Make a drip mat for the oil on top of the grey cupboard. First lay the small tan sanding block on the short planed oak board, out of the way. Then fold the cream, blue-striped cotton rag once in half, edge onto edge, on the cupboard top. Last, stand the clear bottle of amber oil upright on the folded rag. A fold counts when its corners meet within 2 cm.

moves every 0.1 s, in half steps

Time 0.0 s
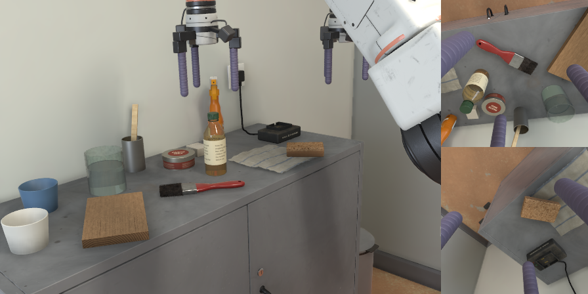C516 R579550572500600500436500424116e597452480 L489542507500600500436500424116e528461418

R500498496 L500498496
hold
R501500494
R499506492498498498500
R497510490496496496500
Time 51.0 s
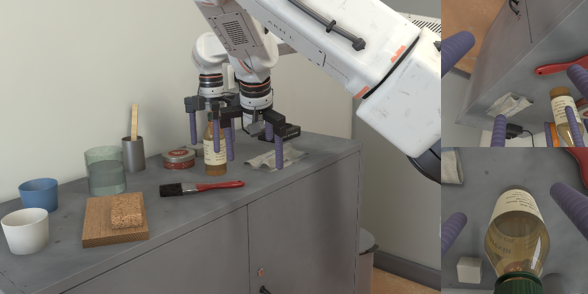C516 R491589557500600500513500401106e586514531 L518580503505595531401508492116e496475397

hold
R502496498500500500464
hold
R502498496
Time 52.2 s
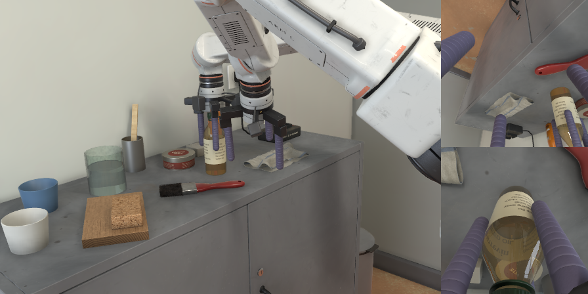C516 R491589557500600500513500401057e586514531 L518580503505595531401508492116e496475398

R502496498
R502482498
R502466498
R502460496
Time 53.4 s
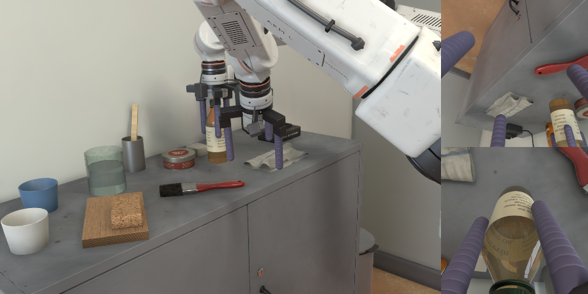C516 R494581559500600501513501401057e590509533 L518580503506595531401508492116e496475398

R562476523
R567478526498500500500
R567482528
R569488528e554496524
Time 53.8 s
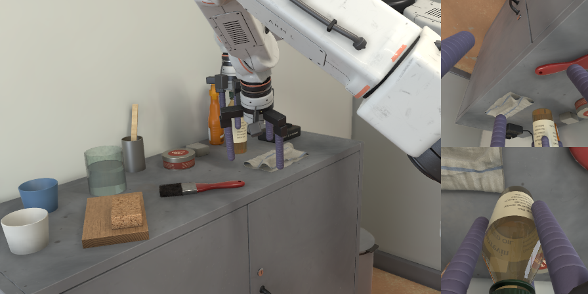C516 R508577565500600500513500401057e603505540 L518580503506595531401508492116e496475397

R569490528e556502525
R569494528e554506522
R567496528
R567498526
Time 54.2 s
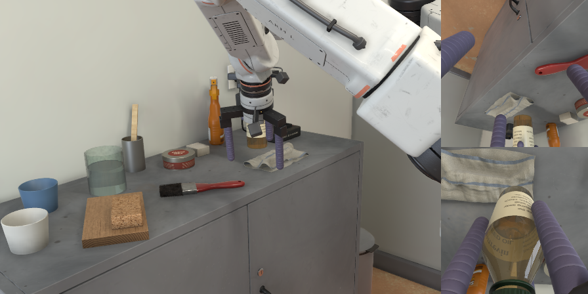C516 R523576572500600500513500401057e618504545 L518580504506595531401508492116e496475398

R563498525
R550500520
R537504514
R525512509
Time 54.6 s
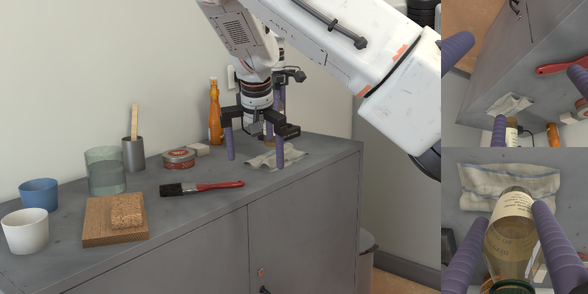C516 R534577577500600500513500401057e628504548 L518580504505595531401508492116e496475398

R518518504e507520507
R512522501
R506524499
R502524496
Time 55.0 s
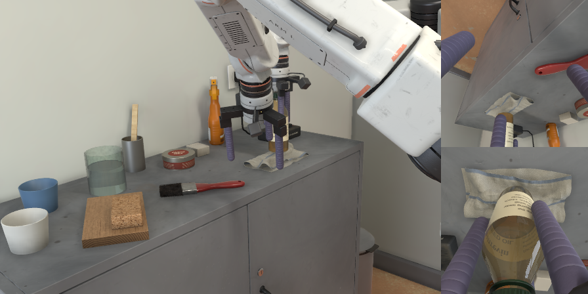C516 R537582578500600500513500401057e630508549 L518580504505595531401508492116e496475398

R500524496
R500522496
R500518496
R500510496
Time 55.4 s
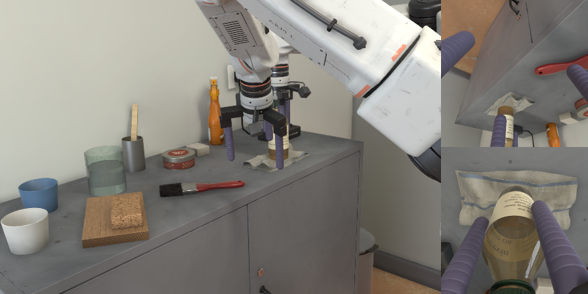C516 R537588578500600500513500401057e630510549 L518580504505595531401508492116e496475398

hold
hold
hold
hold
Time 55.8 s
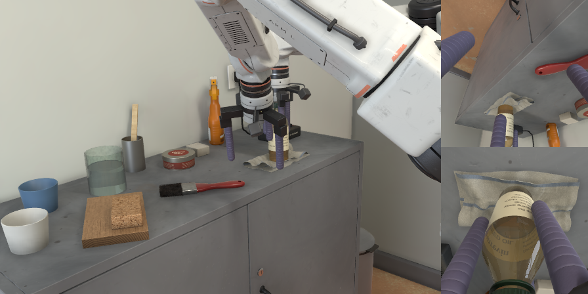C516 R537589578500600500513500401057e630510549 L518580504505595531401508492116e496475398

R500496498
R498496498
hold
hold
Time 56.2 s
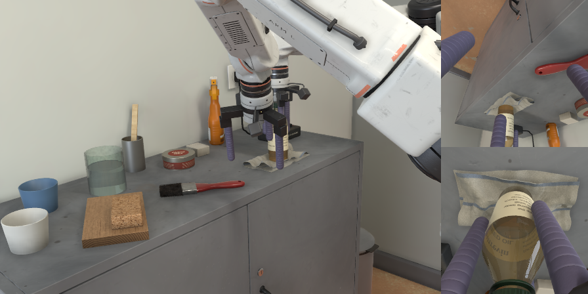C516 R536589578500600500513500401057e630510549 L518580504505595531401508492116e496475398

hold
R500478496500500500540
R500458496500500500540
R500434496502500500540e496484496
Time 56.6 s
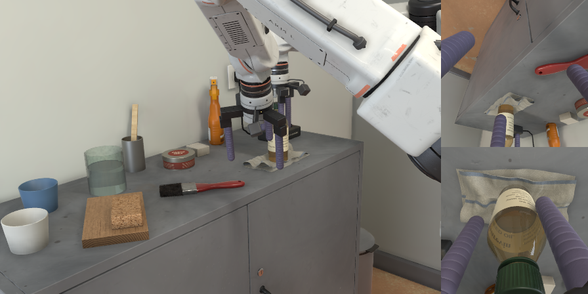C516 R536584578500600500513500401081e630508549 L518580504505595531401508492116e496475398

R500418496500500500519
R504406496500500500500
R509402491
R535420476
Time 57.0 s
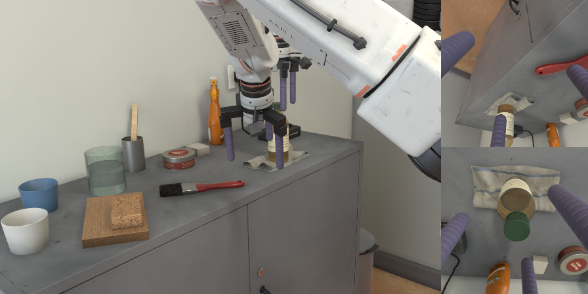C516 R537565578499600500513500401100e632500547 L518580504505595531401508492116e496475398

R563444461e561484499
R582466453e580498501
R586478450e583502498
R580486451e575504495
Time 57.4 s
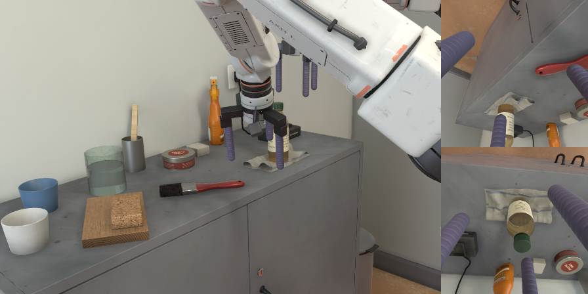C516 R553557569499600501513501401100e650498546 L518580504505595531401508492116e496475398

R570488456e563508495
R552490468e545508495
R535494478e525506497
R518498488
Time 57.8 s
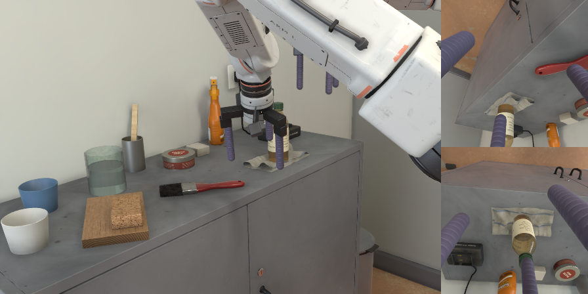C516 R565555562499600501513501401100e662500545 L518580503505595531401508492116e496475397

hold
R500498496
hold
hold
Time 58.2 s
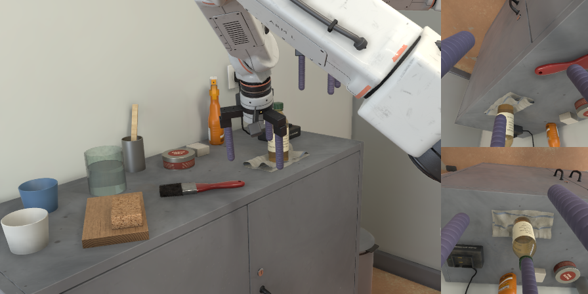C516 R565555562500600500513500401100e662500545 L518580504505595531401508492116e496475398

hold
hold
hold
hold
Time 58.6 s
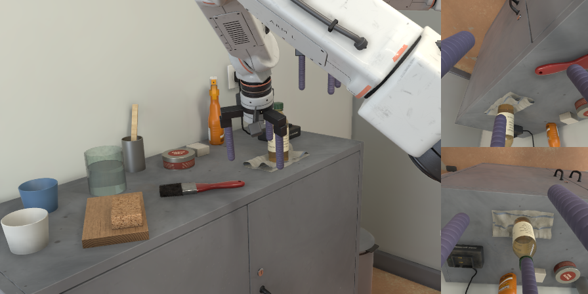C516 R565555562500600500513500401100e662500545 L518580504505595531401508492116e496475398

hold
hold
hold
hold
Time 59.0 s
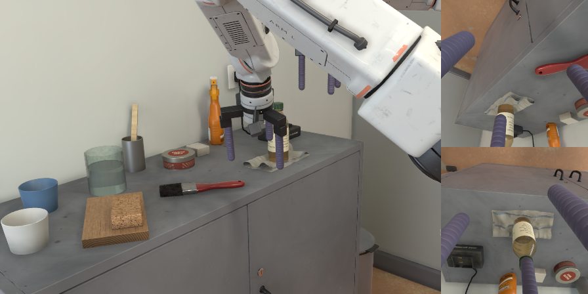C516 R565555562500600500513500401100e662500545 L518580504505595531401508492116e496475398

done
